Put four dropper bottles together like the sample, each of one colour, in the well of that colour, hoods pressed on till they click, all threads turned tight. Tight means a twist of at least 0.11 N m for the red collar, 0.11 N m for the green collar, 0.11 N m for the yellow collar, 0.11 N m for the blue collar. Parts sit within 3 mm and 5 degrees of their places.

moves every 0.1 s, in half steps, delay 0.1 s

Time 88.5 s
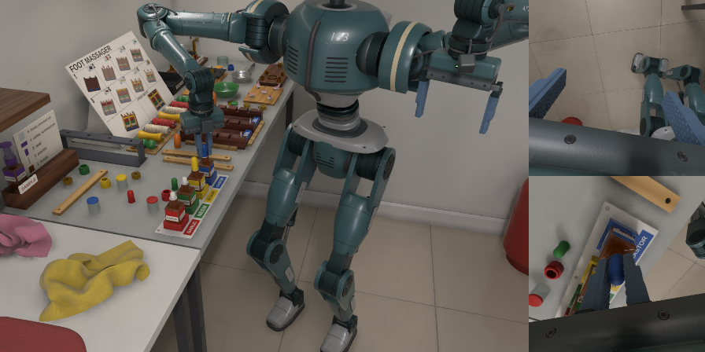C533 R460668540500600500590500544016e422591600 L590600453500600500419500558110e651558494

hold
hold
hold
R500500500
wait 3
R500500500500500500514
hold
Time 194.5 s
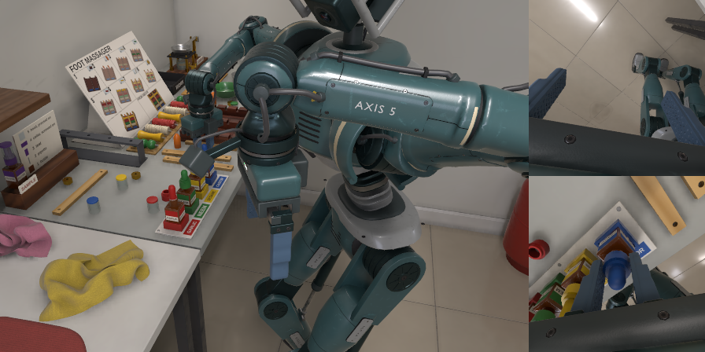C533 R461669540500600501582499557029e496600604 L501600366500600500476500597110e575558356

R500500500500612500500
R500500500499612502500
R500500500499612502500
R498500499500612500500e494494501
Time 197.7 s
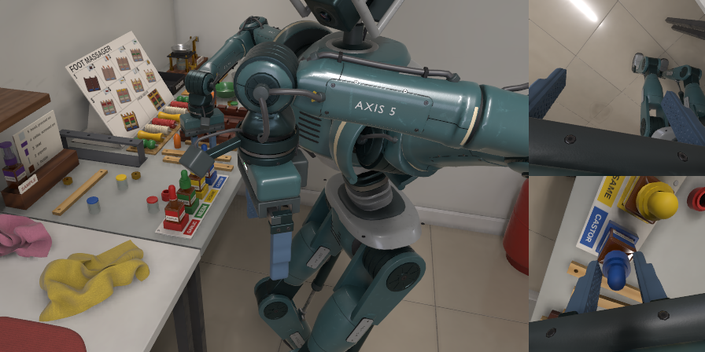C533 R461670540500600500421501439037e496601604 L501600366500600500476500597110e575558356

R500500500502388501500e496494502
R500500500502388501500
R500498500500388500500
R502500501498388499500
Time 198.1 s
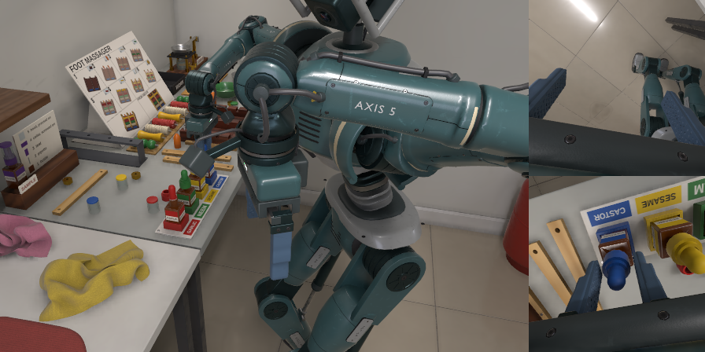C533 R461669540500600501492501400037e496600604 L501600366500600500476500597110e575558356

R499500502500388500500
R500500500500388500500
R500500500500388500500
R500500500500388500500
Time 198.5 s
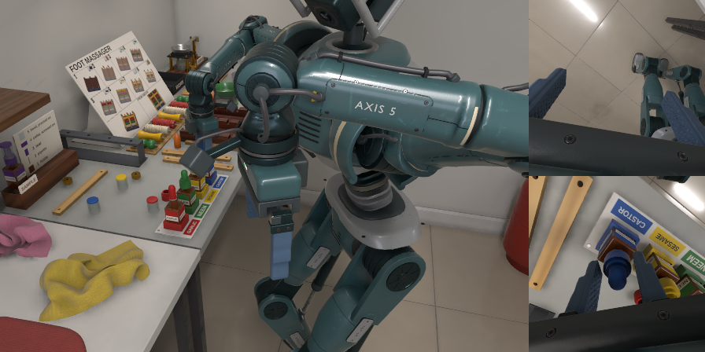C533 R461669540501600501569500427037e496600604 L501600366500600500476500597110e575558356

R500500500500388500500
R500500500500388500500
R500500500500388500500
R500500500500388500500
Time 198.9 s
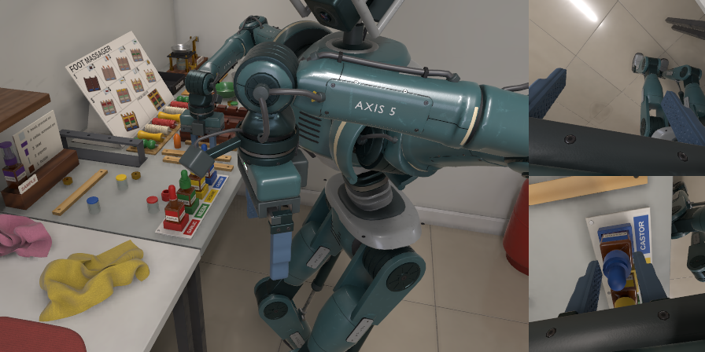C533 R461669540500600501600500502037e496600604 L501600366500600500476500597110e575558356

R500500500500388500500
R500500500500388500500
R500500500500388500500
R500500500500388500500
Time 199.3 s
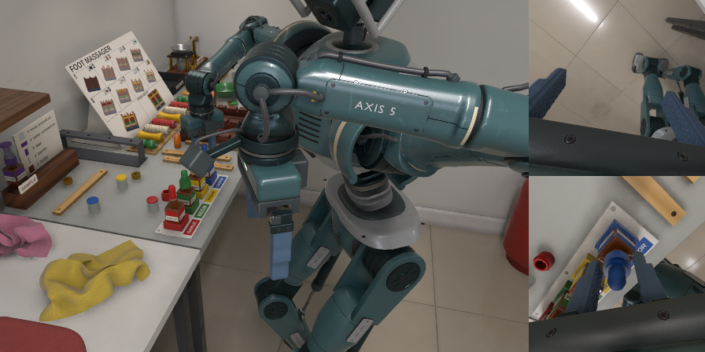C533 R461669540500600501566499575037e496600604 L501600366500600500476500597110e575558356

R500500500500388500500
R500500500500396500500
R500500500500434500500
hold
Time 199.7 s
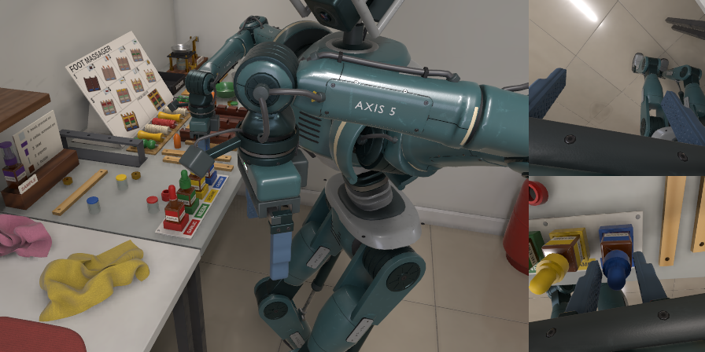C533 R461669540500600500495500600037e497600604 L501600366500600500476500597110e575558356

hold
R500500500500500500488
hold
hold
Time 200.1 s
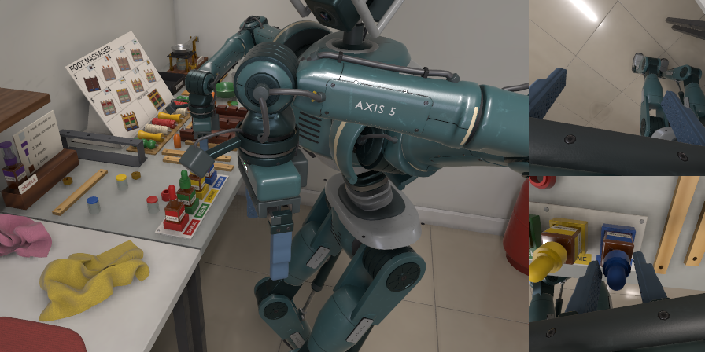C533 R461669540500600500490500600032e497600604 L501600366500600500476500597110e575558356

hold
R500500500500508500500
R500500500500546500495e494494501
R500500500500588500500
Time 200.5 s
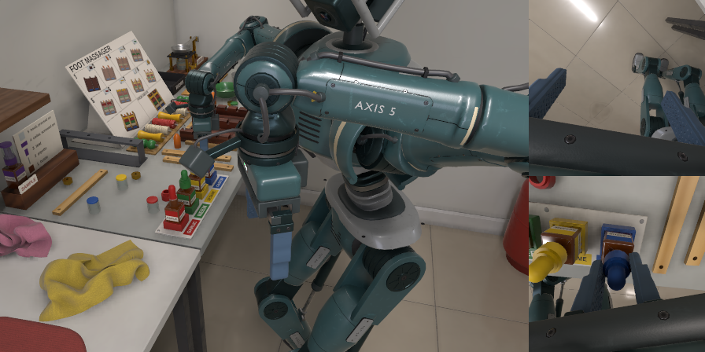C533 R461669540500600500497500600029e496600604 L501600366500600500476500597110e575558356

R500500500500608500500
R500500500500612500500
R500500500500612500500
R500500500500612500500
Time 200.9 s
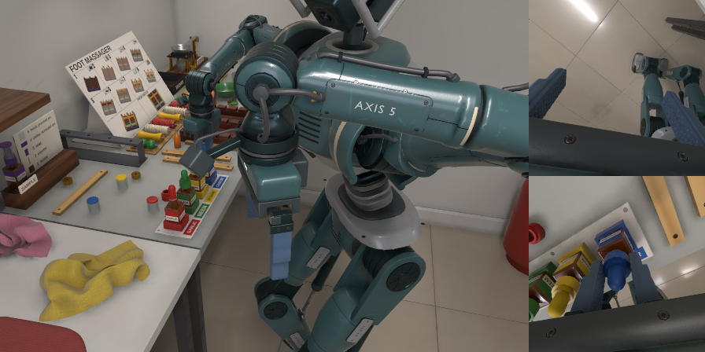C533 R461670540500600501569499573029e496600604 L501600366500600500476500597110e575558356

R500500500500612500500
R500500500500612500500
R500500500500614500500
R500500500500614500500
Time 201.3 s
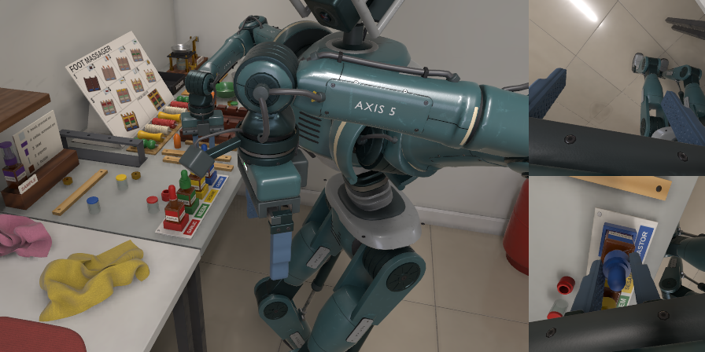C533 R461670540500600501600500498029e496600604 L501600366500600500476500597110e575558356

R500500500500612500500
R500500500500612500500
R500500500500612500500
R500500500500612500500
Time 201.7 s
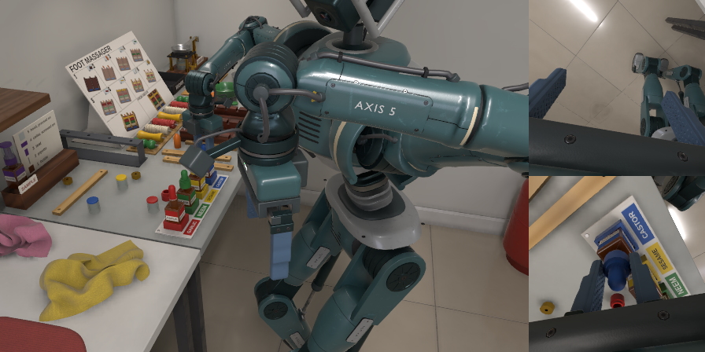C533 R461670540501600501566500425029e496600604 L501600366500600500476500597110e575558356

R500500500500612500500
R500500500500612500500
R498500499500612500500
R498500499502612501500
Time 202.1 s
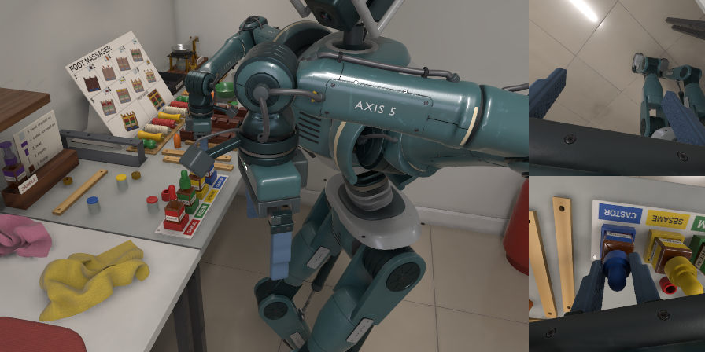C533 R461670540501600500489500401029e496601604 L501600366500600500476500597110e575558356

R500500500502612501500e497496500
R500500500499612502500
R500500500499614502500
R500500500500614500500
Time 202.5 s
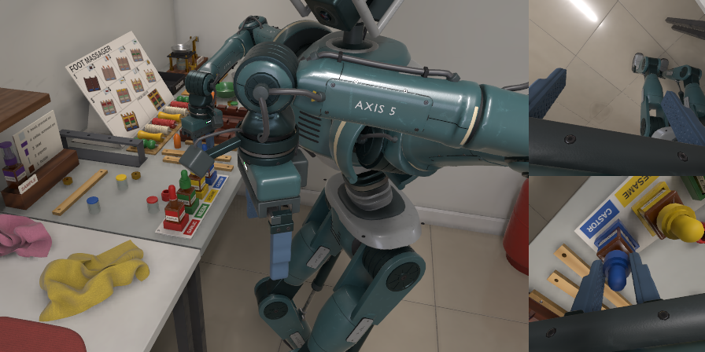C533 R461670540500600500419500442029e496600604 L501600366500600500476500597110e575558356

R500500500500612500500
R500500500500604500500
R500500500500566500500
R500500500500524500500
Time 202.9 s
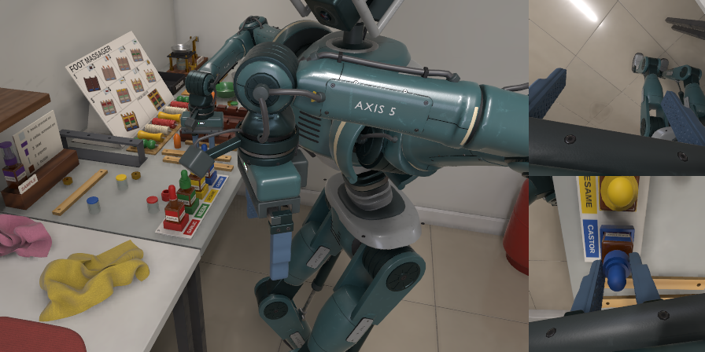C533 R461670540500600501401500515029e496600604 L501600366500600500476500597110e575558356

hold
hold
R500500500500500500510
R500500500500500500508
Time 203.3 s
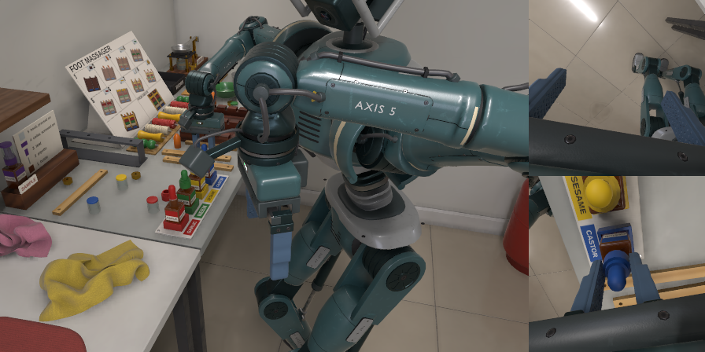C533 R461670540500600501402500520030e496600604 L501600366500600500476500597110e575558356

hold
hold
R500500500500476500500
R500500500500432500500
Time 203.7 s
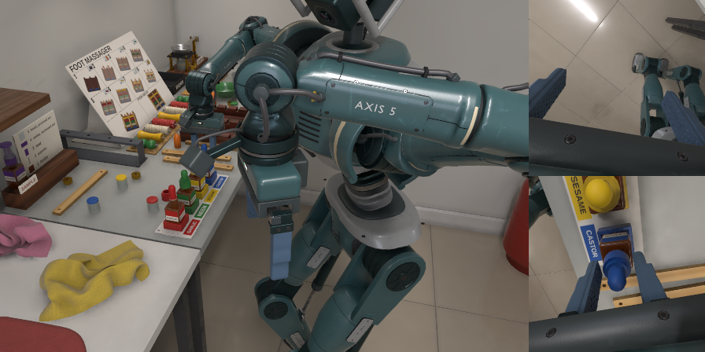C533 R461670540500600501402500518037e496600604 L501600366500600500476500597110e575558356

R500500500500402500500
R500500500500394500500
R500500500500392500500
R500500500500390500500
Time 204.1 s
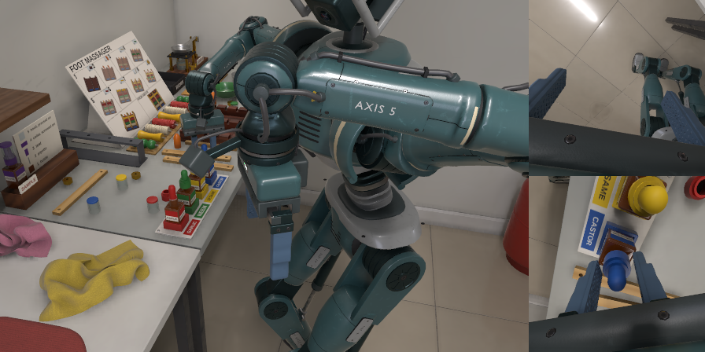C533 R461670540500600501414501450037e496600604 L501600366500600500476500597110e575558356

R500500500500390500500
R500500500500392500500
R500500500500392500500
R500500500500392500500
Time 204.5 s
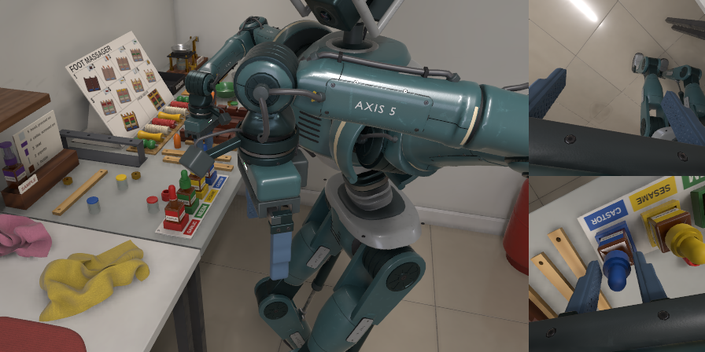C533 R461670540500600501477501403037e496601604 L501600366500600500476500597110e575558356

R500500500500392500500e496494499
R500500500500390500500
R497498500500390500500
R500500500500392500500
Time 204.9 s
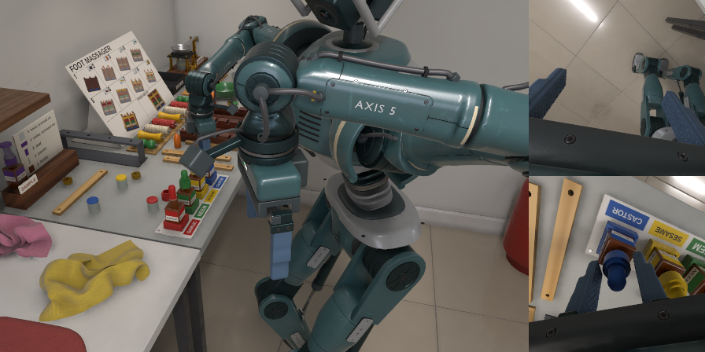C533 R461670540500600501555500416037e496600604 L501600366500600500476500597110e575558356

R500500500500392500500
R500500500500392500500
R500500500500390500500
R500500500500390500500
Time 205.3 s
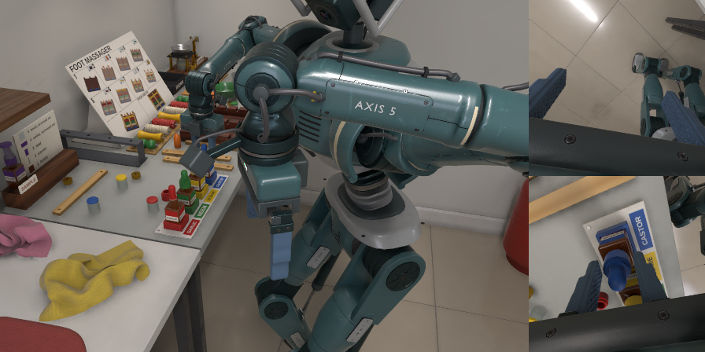C533 R461670540500600501598500481037e496600604 L501600366500600500476500597110e575558356

R500500500500392500500
R500500500500392500500
R500500500500392500500
R500500500500392500500
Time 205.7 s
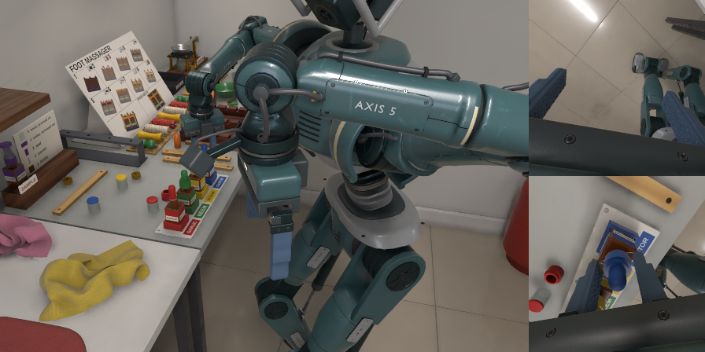C533 R461670540500600501581499558037e496600604 L501600366500600500476500597110e575558356

R500500500500390500500
R500500500500390500500
R500500500500416500500
R500500500500458500500
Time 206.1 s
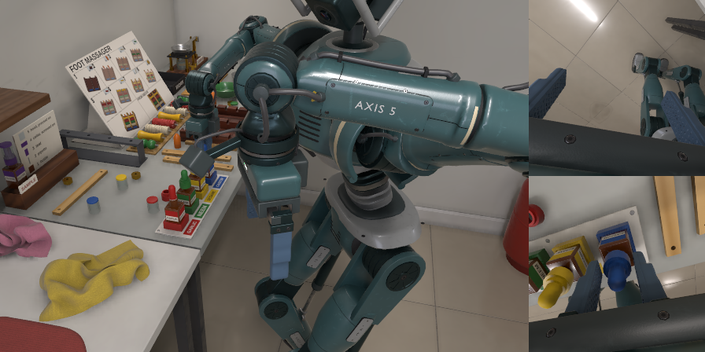C533 R461670540500600500515500599037e496600604 L501600366500600500476500597110e575558356

hold
hold
R500500500501502498488
hold
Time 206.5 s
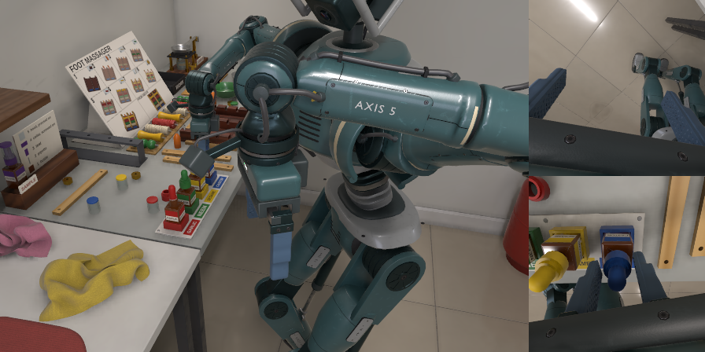C533 R461670540500600500505500600037e496600604 L501600366500600500476500597110e575558356

R500500500
hold
hold
R500500500500500500495
R500500500500524500500
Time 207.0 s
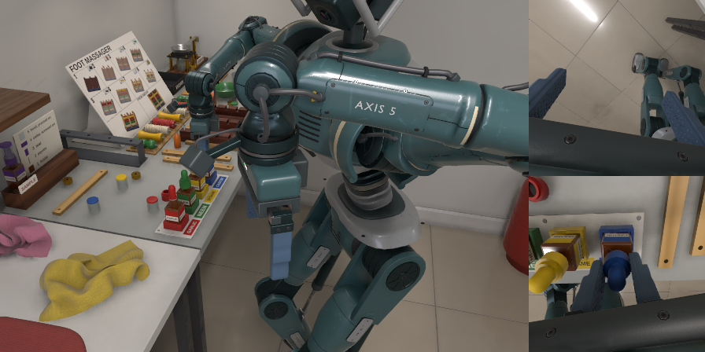C533 R461670540501600501506499600029e496600604 L501600366500600500476500597110e575558356

R500500500500564500500
R500500500500594500500
R500500500500604500500
R500500500500604500500
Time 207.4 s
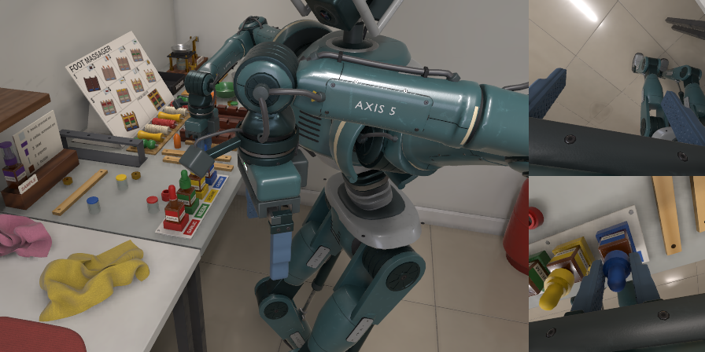C533 R461670540501600501553499585029e496600604 L501600366500600500476500597110e575558356

R500500500500604500500
R500500500500606500500e497492500 Le499500502
R500500500500606500500
R500500500500604500500
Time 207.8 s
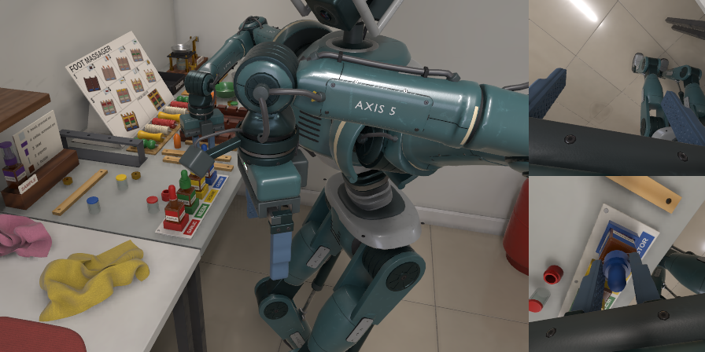C533 R461670540501600501597499523029e496599604 L501600366500600500476500597110e575558356

R500500500500604500500
R500500500500606500500
R500500500500606500500
R500500500500604500500
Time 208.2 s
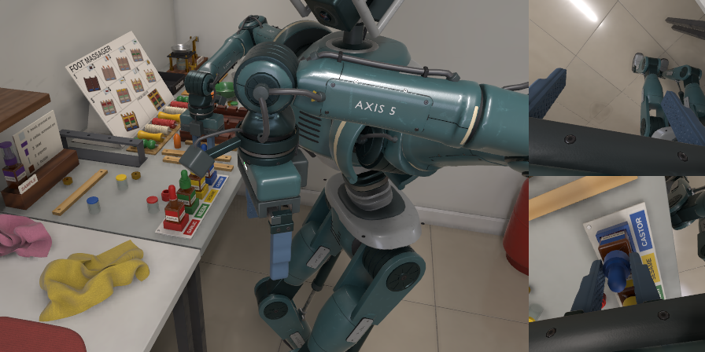C533 R461670540501600501585500448029e496600604 L501600366500600500476500597110e575558356

R500500500500604500500
R500500500502606501500
R500500500502606501500
R498500499500606500500
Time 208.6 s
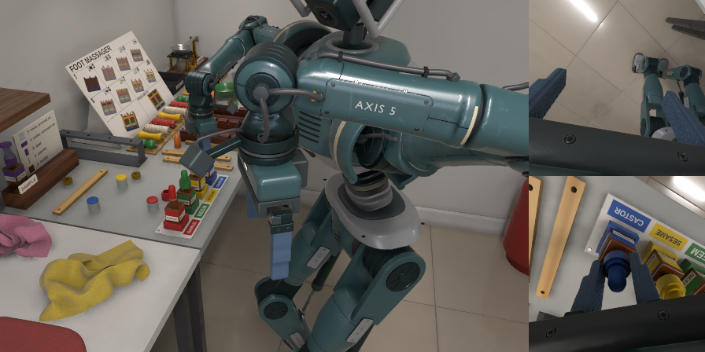C533 R461670540500600501524501403029e496600604 L501600366500600500476500597110e575558356

R498500499500604500500
R500500500500604500500
R500500500499606502500
R500500500499606502500
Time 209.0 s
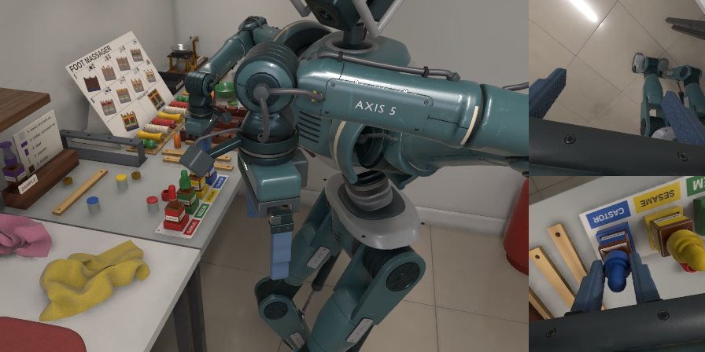C533 R461670540501600501449501414029e496600604 L501600366500600500476500597110e575558356

R500500500500604500500
R498500499500594500500
R498500499500576500500
R500500500500550500500
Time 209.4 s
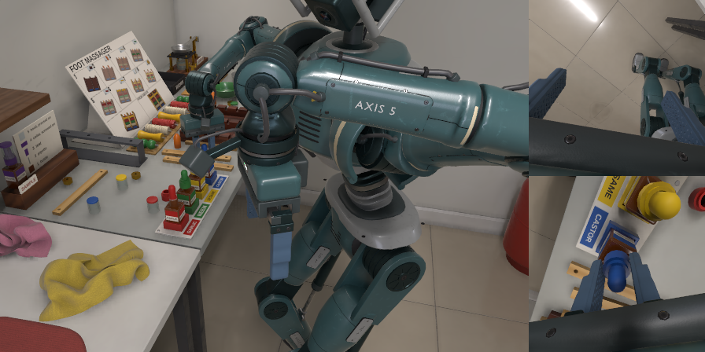C533 R461670540501600501405501469029e496601604 L501600366500600500476500597110e575558356

hold
R500500500500506500500
hold
hold
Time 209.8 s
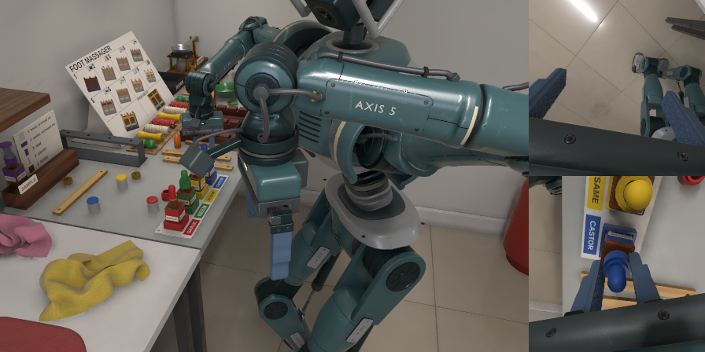C533 R461670540501600501401501484029e496601604 L501600366500600500476500597110e575558356

R500500500500502500514
hold
hold
hold
hold
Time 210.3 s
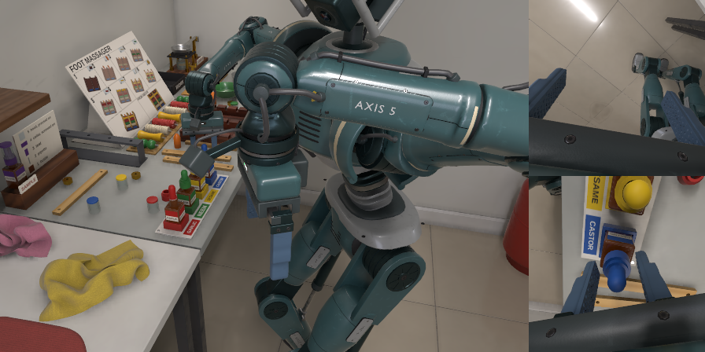C533 R461670540501600501401501485043e496601604 L501600366500600500476500597110e575558356

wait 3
R500494500500494500500
R500482500500482500500
R500462500500460500500
R500440500500438500500
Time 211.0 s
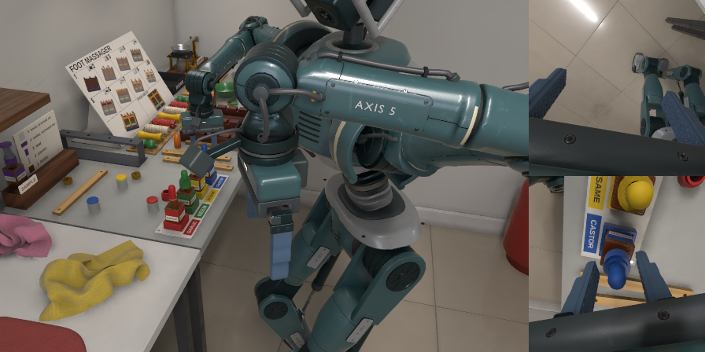C533 R461667540501600500403501475043e497600604 L501600366500600500476500597110e575558356

R492436494500426500500
R478448482500428500500
R461472469500424500500
R442502454500410500500
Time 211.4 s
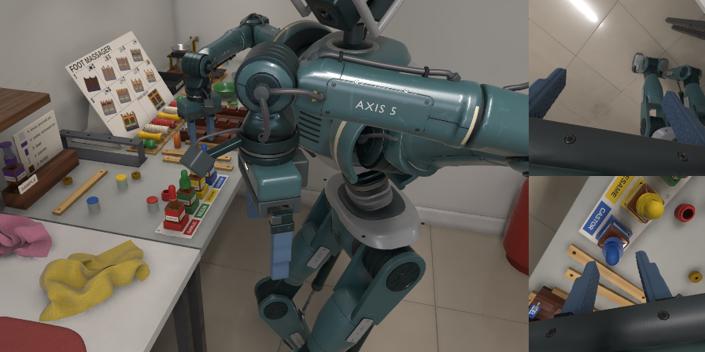C533 R458655537500600500429501430043e492601602 L501600366500600500476500597110e575558356

R431524445500400500500
R433540443500396500500e426536446
R436550449502396501500
R441562452500394503500
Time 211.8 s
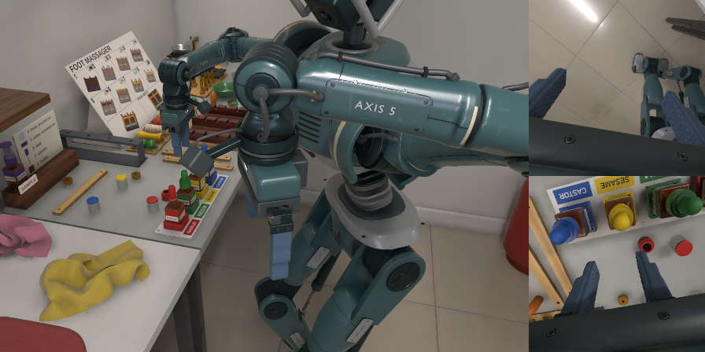C533 R444661526501600501495501400043e476609590 L501600366500600500476500597110e575558356

R455572464499398502500
R473578479500406500500
R488568490500424500500
R497548497499448502500
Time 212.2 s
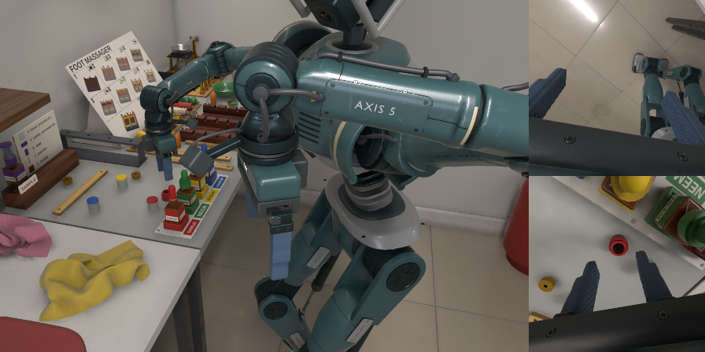C533 R436676519501600501562500422043e471616583 L501600366500600500476500597110e575558356

R499526502499472502500
R502512501500488500500
R500502500
hold
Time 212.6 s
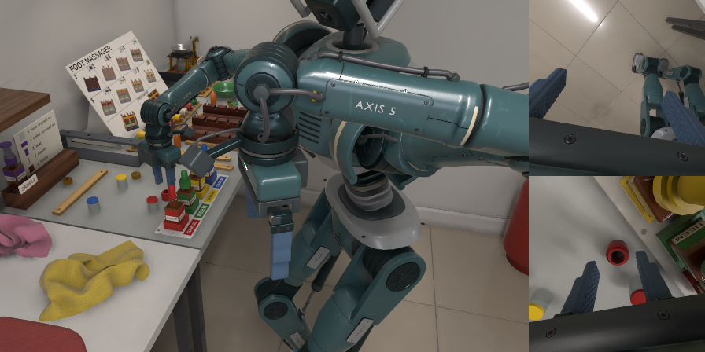C533 R435681519501600501576500435043e471617583 L501600366500600500476500597110e575558356

hold
hold
R500514500
R500528500
R501536498
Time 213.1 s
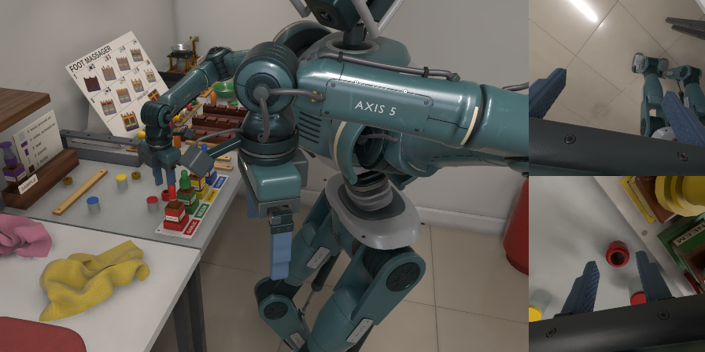C533 R435684519501600501576500435043e471618583 L501600366500600500476500597110e575558356

R501536498
R500526500
R500514500500500500482
R500506500
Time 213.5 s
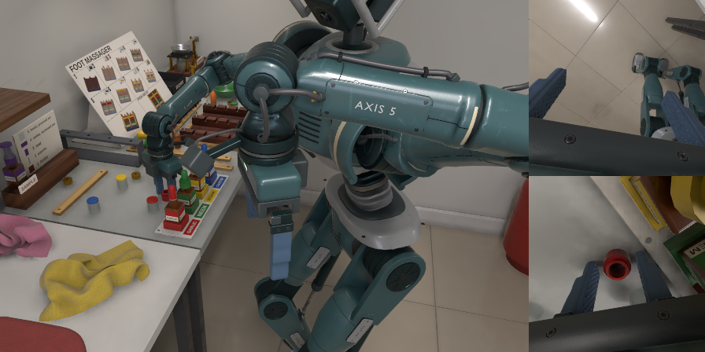C533 R435690519501600501576500435037e471620582 L501600366500600500476500597110e575558356

hold
hold
hold
R500500500499500502495
hold
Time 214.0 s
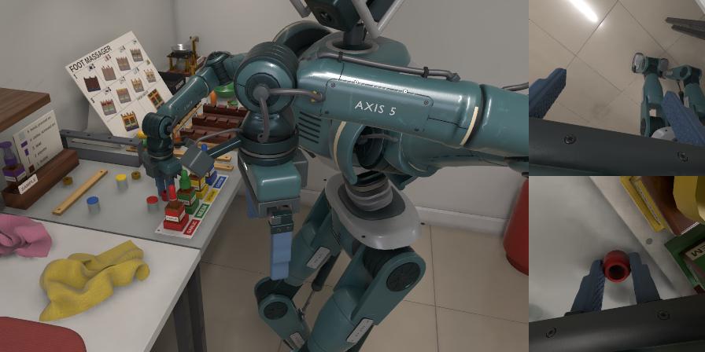C533 R435690519500600501576500435029e471620582 L501600366500600500476500597110e575558356

hold
R500498500
R500488500500494500500
R500474500500484500500
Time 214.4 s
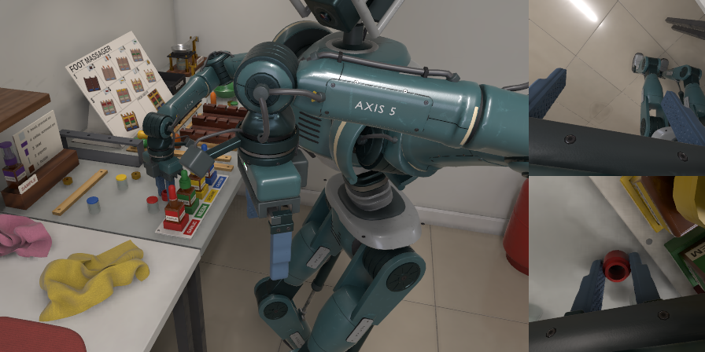C533 R435689519500600501577500436029e471619582 L501600366500600500476500597110e575558356

R500452500500458500500
R500430500501430498500
R500412500501410498500
R501406498500402500500e492454507
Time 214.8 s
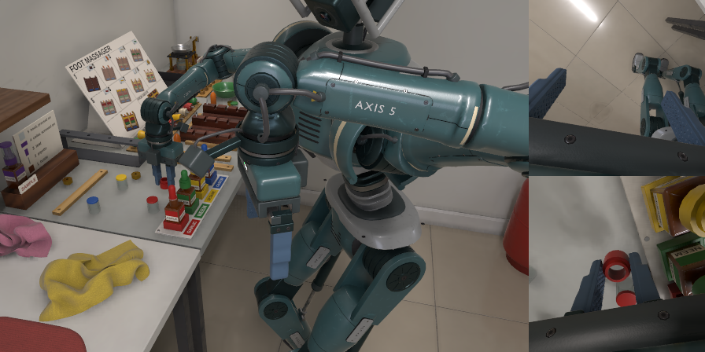C533 R435675519500600501597500478029e471614584 L501600366500600500476500597110e575558356

R503408493500402500500
R507418482500406500500
R515440456501406498500
R522460431501402498500
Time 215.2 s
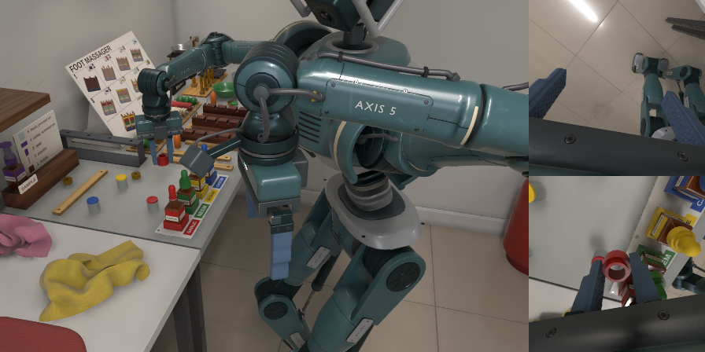C533 R437658514500600501588500547029e467607582 L501600366500600500476500597110e575558356

R528480414500400500500
R531496410500400500500
R530502414500404500500
R527504424500416500500
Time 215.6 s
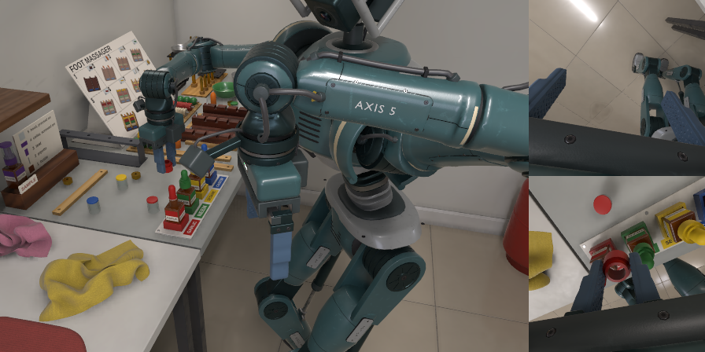C533 R444655495500600501533499594029e458608568 L501600366500600500476500597110e575558356

R518508448498440499500
R511510470498462499500
R504506488500482500500
hold
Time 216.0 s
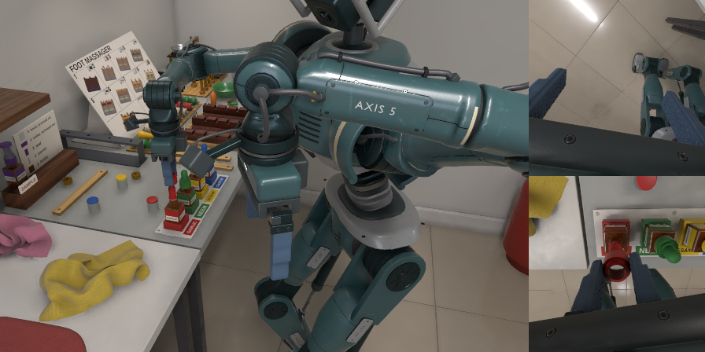C533 R446657488500600501501499600029e455609561 L501600366500600500476500597110e575558356

hold
hold
R500504500
R500510500
R500520500
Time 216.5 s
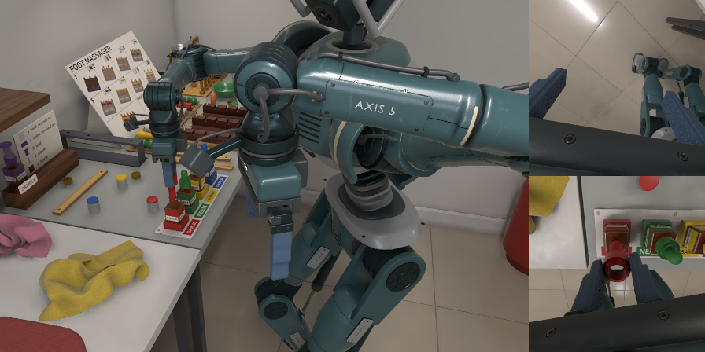C533 R446658488500600501502499600029e455609561 L501600366500600500476500597110e575558356

R500528500
R500532500
R500532500
R500532500
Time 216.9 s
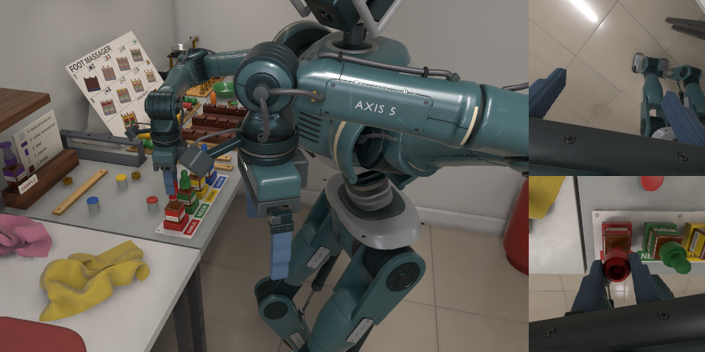C533 R446664488500600501502499600029e456612561 L501600366500600500476500597110e575558356

R500530500
R500522500
R500514500500508500500
R500506500500546500500
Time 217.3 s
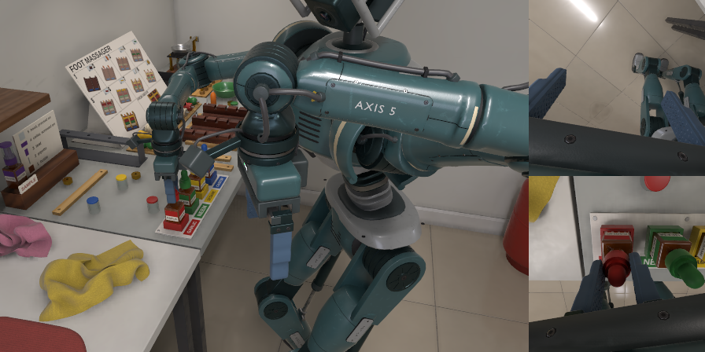C533 R447669488500600501504499600029e456614561 L501600366500600500476500597110e575558356

R500504500500586500500
R500504500500606500500
R500504500500610500500e503508503
R500504500499612502500
